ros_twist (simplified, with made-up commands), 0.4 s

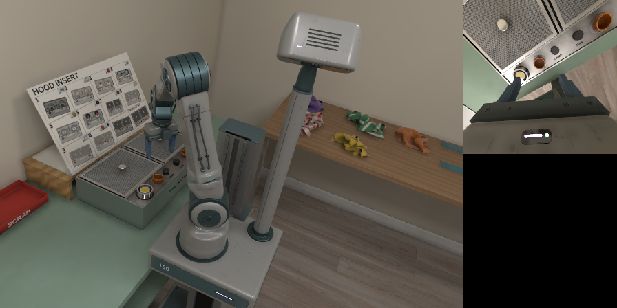R -149 -291 1090, 0 0 -100, -87 50 0, 80. Base. Camera 772 245 1834, -80 -23 -56, -38 91 16

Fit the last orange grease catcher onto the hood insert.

finished: true
